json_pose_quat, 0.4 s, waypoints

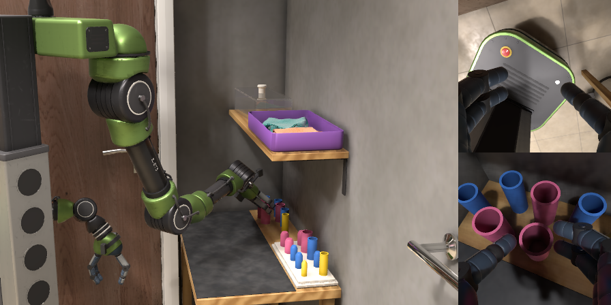R 755 -185 799, 67 -22 -71, -30 -95 0, 39, tips 0 -28 146, 12 28 146, -12 27 146. L 258 60 645, 0 0 -100, 45 -89 0, 56, tips 0 37 145, 12 -36 147, -12 -36 146. Base. Camera -873 -1267 1480, 77 59 -24, 61 -80 0
{"right": {"position": [0.755, -0.185, 0.799], "rotation": [0.061, 0.913, -0.142, 0.379], "gripper": 0.039, "thumb": [0.000, -0.028, 0.146], "index": [0.012, 0.028, 0.146], "middle": [-0.012, 0.027, 0.146]}, "left": {"position": [0.258, 0.060, 0.645], "rotation": [0.000, -0.973, -0.232, -0.001], "gripper": 0.056, "thumb": [0.000, 0.037, 0.145], "index": [0.012, -0.036, 0.147], "middle": [-0.012, -0.036, 0.146]}, "base": [0.000, 0.000, 0.000]}

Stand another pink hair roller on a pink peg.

{"right": {"position": [0.755, -0.185, 0.794], "gripper": 0.036, "thumb": [0.000, -0.025, 0.145], "index": [0.012, 0.026, 0.146], "middle": [-0.012, 0.026, 0.146]}, "left": {"rotation": [0.000, -0.973, -0.232, -0.002]}}
